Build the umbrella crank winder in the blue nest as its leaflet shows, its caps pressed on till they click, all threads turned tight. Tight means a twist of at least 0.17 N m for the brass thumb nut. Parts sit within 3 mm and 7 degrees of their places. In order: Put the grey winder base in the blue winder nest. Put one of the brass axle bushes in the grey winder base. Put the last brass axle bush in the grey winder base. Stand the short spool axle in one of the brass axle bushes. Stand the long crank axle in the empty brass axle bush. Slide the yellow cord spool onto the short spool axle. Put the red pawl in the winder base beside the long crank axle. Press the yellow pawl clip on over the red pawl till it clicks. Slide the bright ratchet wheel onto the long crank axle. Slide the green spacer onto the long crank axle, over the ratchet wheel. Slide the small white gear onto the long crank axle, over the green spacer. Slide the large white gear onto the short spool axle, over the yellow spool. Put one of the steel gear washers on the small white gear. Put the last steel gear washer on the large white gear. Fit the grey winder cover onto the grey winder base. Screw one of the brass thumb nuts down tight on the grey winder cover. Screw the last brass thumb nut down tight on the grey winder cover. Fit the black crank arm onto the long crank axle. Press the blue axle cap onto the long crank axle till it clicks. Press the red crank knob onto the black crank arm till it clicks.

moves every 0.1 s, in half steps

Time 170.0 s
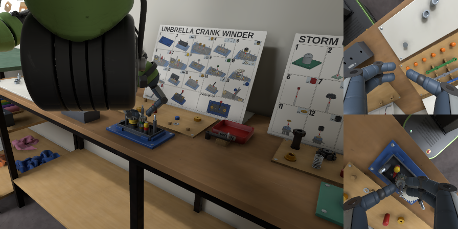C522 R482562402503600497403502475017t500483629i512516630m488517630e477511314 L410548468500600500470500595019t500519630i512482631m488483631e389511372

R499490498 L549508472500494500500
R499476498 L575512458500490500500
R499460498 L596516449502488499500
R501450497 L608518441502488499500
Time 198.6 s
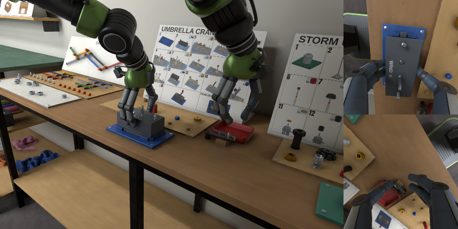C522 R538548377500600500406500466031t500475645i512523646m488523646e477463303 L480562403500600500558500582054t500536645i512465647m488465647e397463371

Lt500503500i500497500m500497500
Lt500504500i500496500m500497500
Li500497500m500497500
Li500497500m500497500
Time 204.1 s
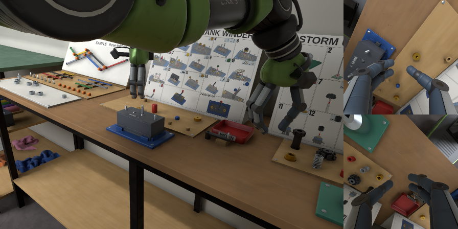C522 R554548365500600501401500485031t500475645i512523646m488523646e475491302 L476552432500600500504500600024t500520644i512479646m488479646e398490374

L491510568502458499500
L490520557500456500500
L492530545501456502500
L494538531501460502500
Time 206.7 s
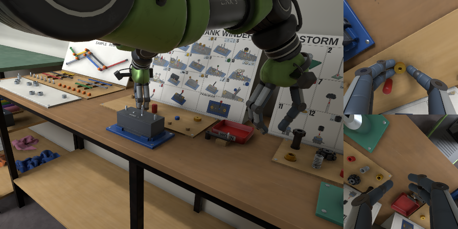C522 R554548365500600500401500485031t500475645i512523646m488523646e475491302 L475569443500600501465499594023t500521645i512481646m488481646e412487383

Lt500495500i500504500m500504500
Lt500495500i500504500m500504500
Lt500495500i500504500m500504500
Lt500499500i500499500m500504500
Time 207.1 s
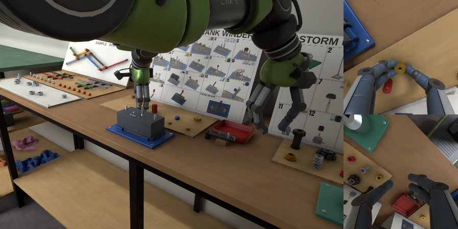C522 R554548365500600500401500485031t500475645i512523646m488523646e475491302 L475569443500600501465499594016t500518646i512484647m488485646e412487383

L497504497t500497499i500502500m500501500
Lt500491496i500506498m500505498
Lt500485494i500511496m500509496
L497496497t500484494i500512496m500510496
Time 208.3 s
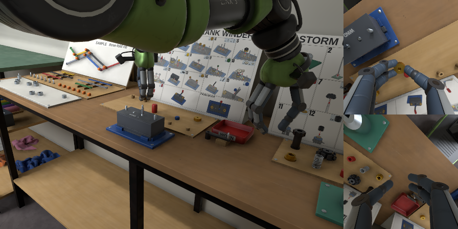C522 R554548365500600500401500485031t500475645i512523646m488523646e475491302 L480554429500600501464499593012t500515644i512485646m488486646e408488377

L548484376498498501500
L546486377
L546486381497498499500
L540490397
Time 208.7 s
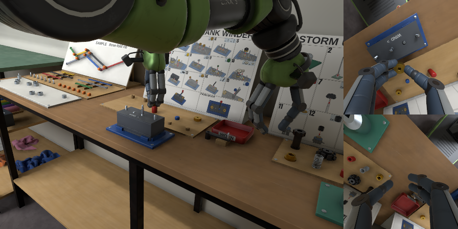C522 R554548365500600500401500485031t500475645i512523646m488523646e475491302 L489552408500600501463499593012t500515644i512485646m488486646e411488373

L529492422497498499500
L518494451
L507496475
Lt500488495
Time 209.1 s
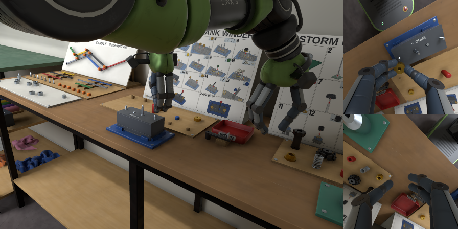C522 R554548365500600500401500485031t500475645i512523646m488523646e475491302 L493551397500600500462500592012t500515644i512485646m488486646e414487371

hold
hold
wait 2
L489502496497500499500
L482506493493500499500
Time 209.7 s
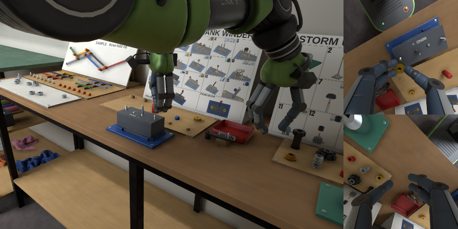C522 R554548365500600500401500485031t500475645i512523646m488523646e475491302 L493551397500600499462501592012t500515645i512485646m488486646e414487371

L481510496
L488512497
L495514498
L497514499
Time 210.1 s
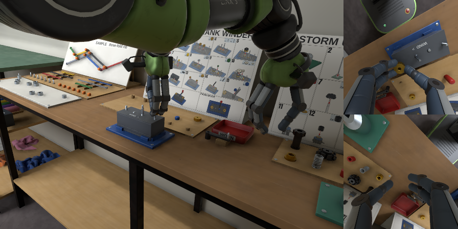C522 R554548365500600500401500485031t500475645i512523646m488523646e475491302 L490553396500600497462503592012t500515645i512485646m488486646e412488371

hold
hold
hold
hold
L497504499
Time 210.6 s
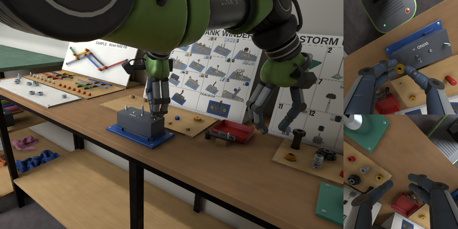C522 R554548365500600500401500485031t500475645i512523646m488523646e475491302 L491554396500600497462503592012t500515645i512485646m488486646e412488371

L497510499
Lt500489496i500512495m500512495
L499504498499506498500
L499500498499522498500
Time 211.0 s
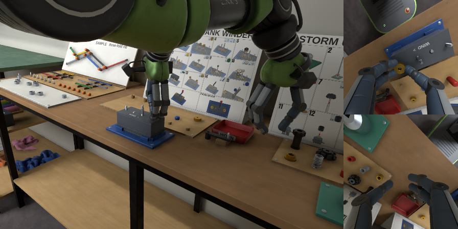C522 R554548365500600500401500485031t500475645i512523646m488523646e475491302 L491556396501600496464504593012t500515645i512485646m488487646e412488371

L500500500500544500500
L500500500500570500500
L500500500500594500500
L501500497499608498500
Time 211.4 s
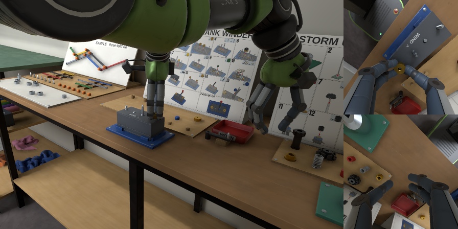C522 R554548365500600500401500485031t500475645i512523646m488523646e475491302 L491556396498600496507504600012t500515645i512485646m488487646e406489370

L501500497499612498500
L501500497501612497500
L501500497501614497500
L498500496501614497500
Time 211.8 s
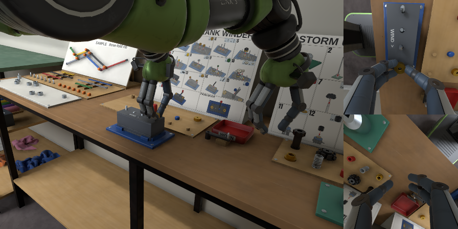C522 R554548365500600500401500485031t500475645i512523646m488523646e475491302 L491556396496600497569505573012t500515645i512485646m488487646e397491370

L500500496501608497500
L499500498501574497500
L499498498501538497500
hold
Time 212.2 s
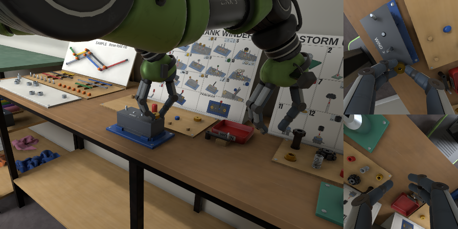C522 R554548365500600500401500485031t500475645i512523646m488523646e475491302 L491556395497600500592503539012t500515645i512485646m488487646e393491369

hold
L500500500
Lt500491497i500509497m500508497
L497500499500500496500t500497499i500503499m500503499
L496500500501498493500t500501500i500499500m500499500
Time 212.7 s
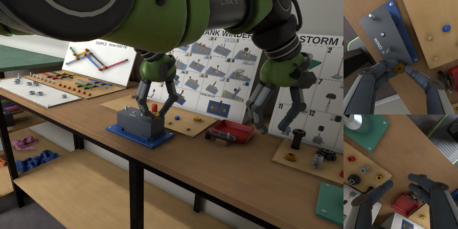C522 R554548365500600500401500485031t500475645i512523646m488523646e475491302 L491556395498600500592502539014t500516645i512485646m488486646e393491369

L496500500501496493500t500502500i500498500m500498500
L496500500500490496500t500503500i500497500m500497500
L496500500500458500500t500503500i500497500m500497500
L497500499500422500500t500503500
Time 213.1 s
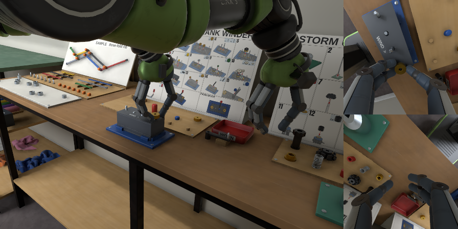C522 R554548365500600500401500485031t500475645i512523646m488523646e475491302 L491556395500600499586500552020t500520645i512482646m488483646e391491369

L497500499500392500500
L498500501502372499500
L501500502502362499500
L501500502503356501500m500499500
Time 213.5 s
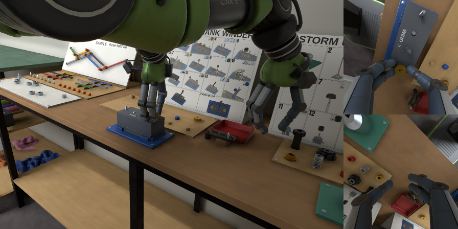C522 R554548365500600500401500485031t500475645i512523646m488523646e475491302 L490556395500600499527501596022t500521645i512481646m488482646e398490369

L500498500503354501500m500498500
L497498499501354502500i500499500
L497498499501380502500m500499500
L496498500501426502500
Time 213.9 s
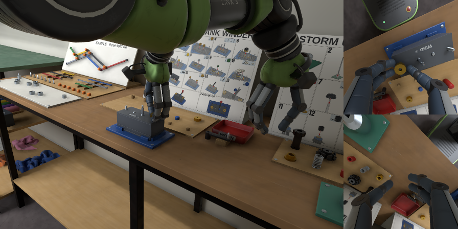C522 R554548365500600500401500485031t500475645i512523646m488523646e475491302 L490556396501600500450500586023t500521645i512480646m488481646e413488371

hold
Lm500499500
Lt500501500
hold
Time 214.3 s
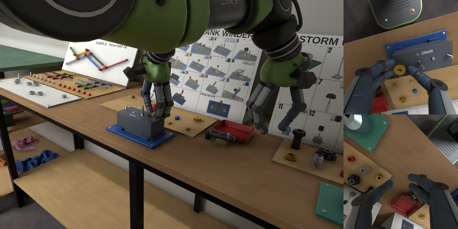C522 R554548365500600500401500485031t500475645i512523646m488523646e475491302 L490556396500600501443500582025t500521645i512480646m488480646e415487371

Lt500499500
L499500498498502501500t500492498i500506499m500505499
L499500498498504501500t500498500i500503500m500502500
Lt500497501i500503501m500504501
L497498499500514500500t500494498i500504499m500504499
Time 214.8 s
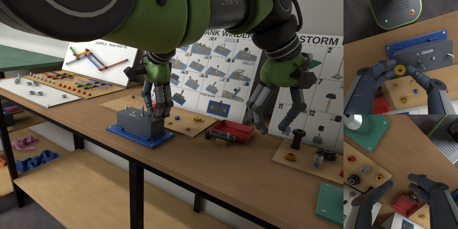C522 R554548365500600500401500485031t500475645i512523646m488523646e475491302 L490556396500600500444500583019t500518645i512483646m488482646e416487371

L497498499500530500500t500482492i500513495m500512495
L500500500500558500500t500486494i500510496m500509496
L500498500499590498500t500490497i500506498m500506498
L501496497499616498500t500488495i500508497m500509497
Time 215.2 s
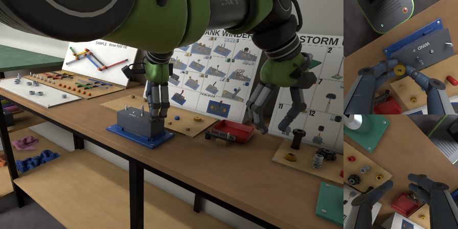C522 R554548365500600500401500485031t500475645i512523646m488523646e475491302 L490556396499600499472501596013t500515644i512486645m488485645e411488370

L499498498501628497500t500486495i500510497m500510497
L501498497501632497500i500509497m500509497
L501498497501632497500t500487495i500508497
L501498497501628497500t500489496i500507498m500507498
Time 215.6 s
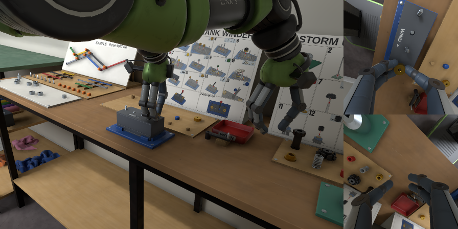C522 R554548365500600500401500485031t500475645i512523646m488523646e475491302 L491556396499600499548501588013t500515644i512486646m488485645e398491369

L498498496501622497500t500490496i500506498m500506498
L499498498501606497500t500491497i500505498
L499498498500568496500t500492497i500505498m500505498
L500498500500534496500
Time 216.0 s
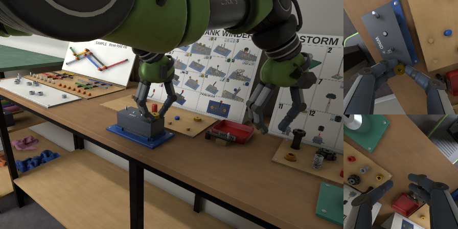C522 R554548365500600500401500485031t500475645i512523646m488523646e475491302 L491556395499600501591500542013t500515644i512485646m488485646e391491369

L499498498499510498500t500493498
hold
hold
Lt500495498i500503499m500503499
L497498499500498500500t500499500i500501500m500501500
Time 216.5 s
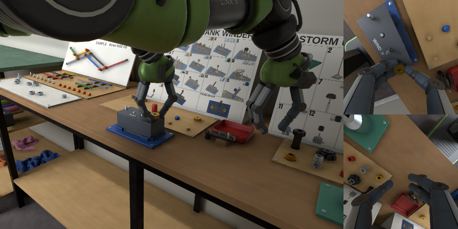C522 R554548365500600500401500485031t500475645i512523646m488523646e475491302 L491556395500600500592500538014t500516645i512485646m488484646e391491369

L497498499500496500500t500501500i500499500m500499500
L497498499500490500500t500503500i500498500m500498500
L497500499500458500500i500497500m500497500
L497500499500422500500
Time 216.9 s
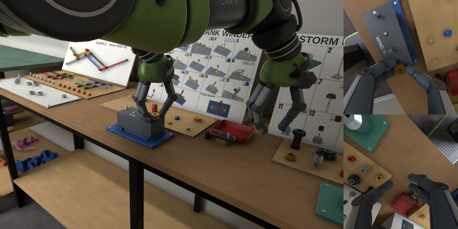C522 R554548365500600500401500485031t500475645i512523646m488523646e475491302 L491556395500600500586500552019t500519645i512483646m488482646e391491369

L497500499500392500500t500501500
L498498501500372500500
L498498501502360499500
L498498501502356499500t500500499
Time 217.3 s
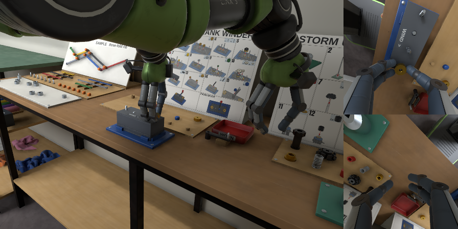C522 R554548365500600500401500485031t500475645i512523646m488523646e475491302 L490556395500600499526501596021t500520645i512482646m488481646e399490369

L500498500503354501500
L498498501501354502500
L497498499501380502500
L497498499501428502500
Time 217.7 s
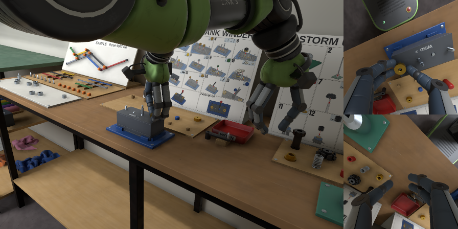C522 R554548365500600500401500485031t500475645i512523646m488523646e475491302 L490556396501600500450500586021t500520644i512482646m488481646e413488371

Lt500500501i500499500
hold
Lt500501501i500498500m500499500
hold
Li500500501
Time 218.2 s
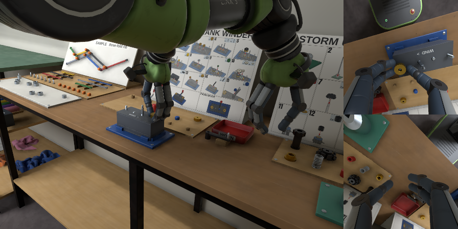C522 R554548365500600500401500485031t500475645i512523646m488523646e475491302 L490556396500600500444500583023t500520645i512480646m488480646e415487371

Lt500493498i500506499m500506499
L497498499500502500500t500498500i500503500m500502500
L497498499500504500500t500493498i500506498m500505499
L497498499500514500500t500485493i500512495m500511496
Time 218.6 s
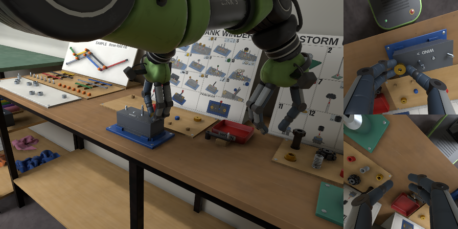C522 R554548365500600500401500485031t500475645i512523646m488523646e475491302 L490556396500600500445500584017t500517644i512484646m488484646e415487371

L497498499500530500500t500476488i500518492m500517493
L499498498500558500500t500479490i500516494m500515494
L499498498500590500500m500515494
L501498497500614500500
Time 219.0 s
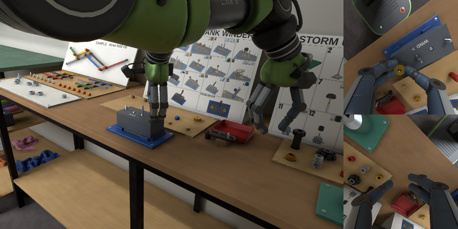C522 R554548365500600500401500485031t500475645i512523646m488523646e475491302 L490556396499600500480500598012t500515643i512486645m488486645e410488370

L499498498500628500500t500481492m500514495
L499498498499632498500t500482492i500514495m500513495
L499498498501632497500i500513495
L499498498501628497500t500483493m500512495
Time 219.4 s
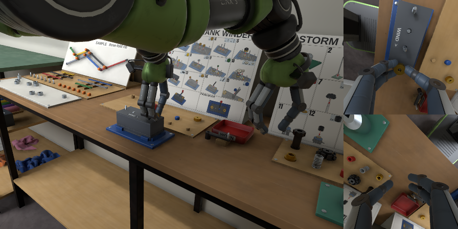C522 R554548365500600500401500485031t500475645i512523646m488523646e475491302 L491556396498600499555501583012t500515643i512486645m488486645e398490369

L499498498501624497500t500484494i500512496m500511496
L499498498500608496500t500485494i500511496
L500498500500570496500t500486494m500510496
Lt500487495i500510496m500510496
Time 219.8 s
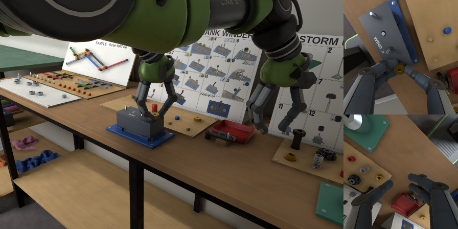C522 R554548365500600500401500485031t500475645i512523646m488523646e475491302 L491556395499600500591500541012t500515644i512486646m488486645e391491369

Lt500488496i500509497m500509497
Lt500489496m500508497
Lt500489496i500508497
Lt500490496i500507497m500507497
Lt500491496
L497498497t500492497m500506498
L495498498t500491497
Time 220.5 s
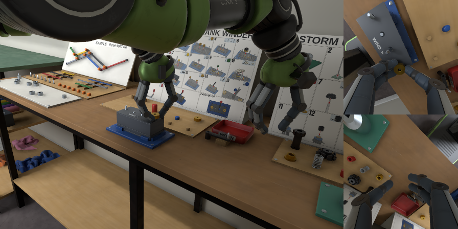C522 R554548365500600500401500485031t500475645i512523646m488523646e475491302 L491556395500600500592500539013t500515644i512485646m488485645e391491369

Lt500490496m500507497
hold
L497498499
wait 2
Lt500496499i500503499m500503499
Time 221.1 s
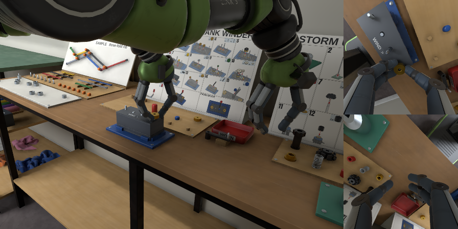C522 R554548365500600500401500485031t500475645i512523646m488523646e475491302 L491556395500600500592500539013t500515644i512485646m488485645e391491369

L497498499500498500500t500501500i500499500m500499500
Lt500502500i500498500m500498500
L497498499500496500500t500502500i500498500m500497500
L497498499500470500500i500498500m500498500
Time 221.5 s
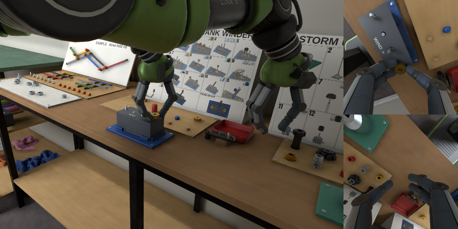C522 R554548365500600500401500485031t500475645i512523646m488523646e475491302 L491556395500600500591500541019t500519645i512483646m488483646e391491369

L497500499500432500500
L497500499500400500500
L498500501500376500500t500499499
L498498501502364499500
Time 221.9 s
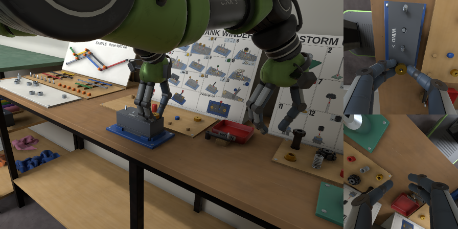C522 R554548365500600500401500485031t500475645i512523646m488523646e475491302 L490556395499600499552501585020t500520644i512482646m488482646e395491369

L498498501503356501500t500498499
L500496500503354501500
L499496498501354502500t500498499
L497496499501370502500
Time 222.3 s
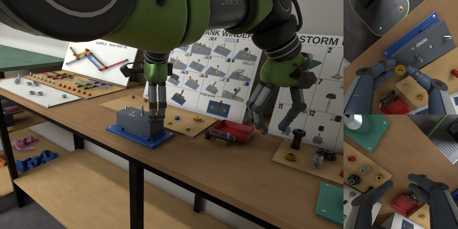C522 R554548365500600500401500485031t500475645i512523646m488523646e475491302 L490556395500600499468501595019t500519644i512482646m488482646e409489370

L497498499501414502500t500498500
L497498499501458502500
hold
hold
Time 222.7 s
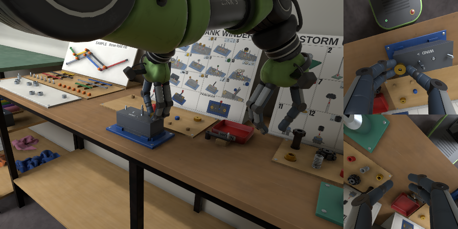C522 R554548365500600500401500485031t500475645i512523646m488523646e475491302 L490556396500600500443500582019t500519644i512482646m488482646e415487371

hold
Lt500502501i500499501m500499501
L499500498500502500500t500495499i500504499m500503499
L499500498500504500500t500485494i500512496m500511496
L498498501500508500500t500475488i500520492m500519492
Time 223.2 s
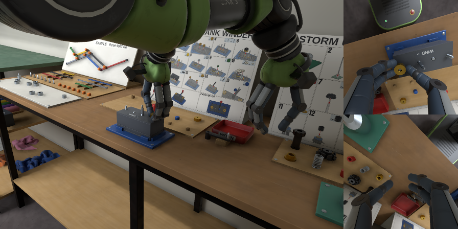C522 R554548365500600500401500485031t500475645i512523646m488523646e475491302 L490556395499600500444500583016t500517644i512485645m488484645e415487371

L498498501500522500500t500476488m500518493
L500498500499542498500m500519493
L501498497499574498500i500514494
L501498497499604498500t500479490m500518493
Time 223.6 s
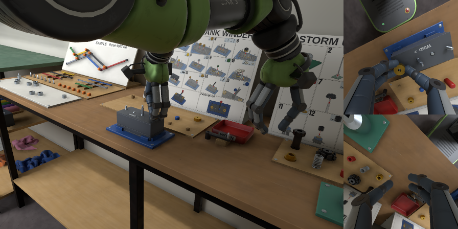C522 R554548365500600500401500485031t500475645i512523646m488523646e475491302 L490556396500600499464501593012t500515643i512487645m488486645e412488371

L499498498502622499500t500481491i500513495m500515494
L499498498502630499500t500482492i500512496
L498498496502632499500i500511496m500513495
L498498496501632497500t500483493
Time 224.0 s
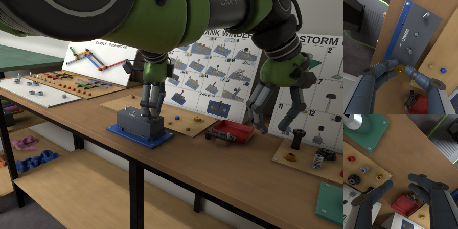C522 R554548365500600500401500485031t500475645i512523646m488523646e475491302 L490556396499600499538501593012t500515643i512487645m488486645e399490370

L499498498501626497500t500484493m500512495
L499498498501620497500t500485494i500510496
L500498500500590496500t500486494m500511495
L500498500500550496500
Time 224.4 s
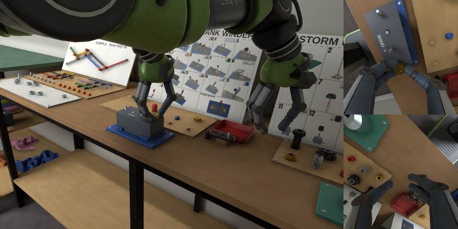C522 R554548365500600500401500485031t500475645i512523646m488523646e475491302 L491556395499600500589501546012t500515643i512486645m488486645e392491369

hold
L497498499
hold
Lt500487495i500509496m500511496
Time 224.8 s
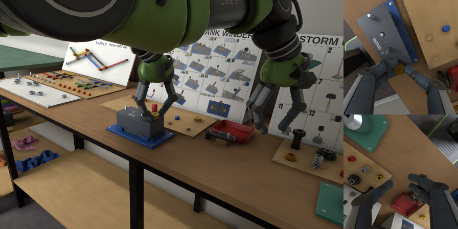C522 R554548365500600500401500485031t500475645i512523646m488523646e475491302 L491556395500600500592500539012t500515643i512486645m488486645e391491369

Lt500494498i500504499m500505499
L497498499500498500500t500501500i500499500m500499500
Lt500502500i500498500m500498500
L497500499500496500500
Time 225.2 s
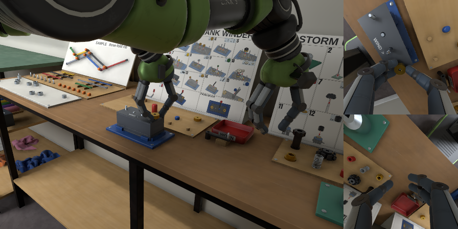C522 R554548365500600500401500485031t500475645i512523646m488523646e475491302 L491556396500600500592500540017t500518644i512485645m488484646e391491369

L497500497500470500500
L497500497500432500500
L497498499500400500500
L498498501500376500500t500498499
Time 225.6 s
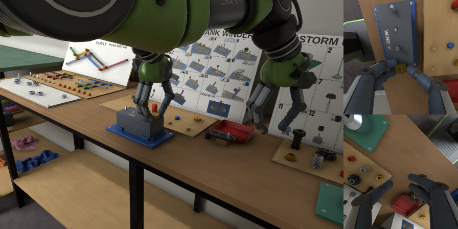C522 R554548365500600500401500485031t500475645i512523646m488523646e475491302 L490556395499600499568501573019t500520644i512484645m488483645e393491369

L496500502500364500500
L498498501502356499500t500497499
L498498501503354501500
L497498499503354501500t500497499
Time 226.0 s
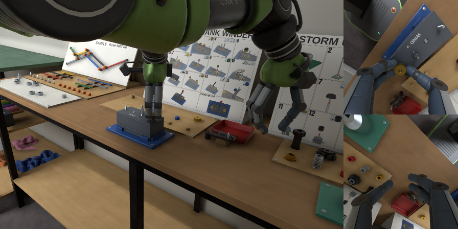C522 R554548365500600500401500485031t500475645i512523646m488523646e475491302 L490556396500600499489501599018t500518643i512484645m488483646e404490370

L499496498501368502500
L499496498501412502500
hold
L497498499
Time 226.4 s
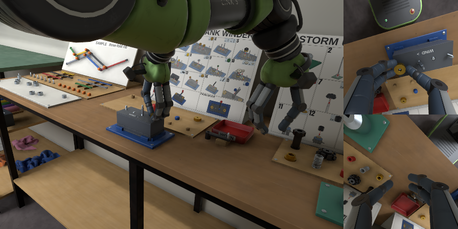C522 R554548365500600500401500485031t500475645i512523646m488523646e475491302 L490556396500600500443500583017t500518643i512484645m488483646e415487371

hold
hold
Lt500499501i500501500m500502500
L499498498498502501500t500489496i500510497m500511497
L499498498500504500500t500479490i500518493m500519493
